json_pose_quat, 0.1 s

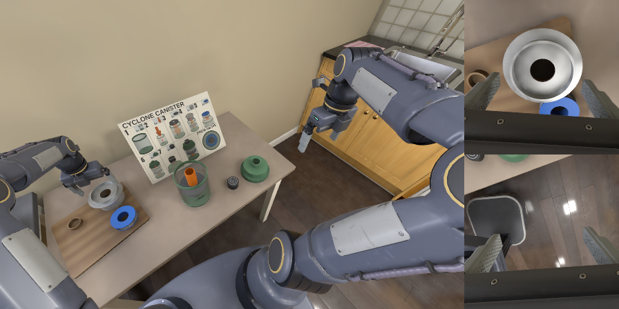R 293 -422 354, 0 0 -100, 0 -100 0, 110. L 587 300 119, 0 0 -100, 0 -100 0, 110. Base. Camera 43 -31 748, 59 -26 -76, -40 -92 0
{"right": {"position": [0.293, -0.422, 0.354], "rotation": [0.000, -1.000, 0.000, 0.001], "gripper": 0.110}, "left": {"position": [0.587, 0.300, 0.119], "rotation": [0.000, -1.000, 0.000, 0.001], "gripper": 0.110}, "base": [0.000, 0.000, 0.000]}

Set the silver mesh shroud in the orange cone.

{"left": {"position": [0.587, 0.299, 0.113]}}
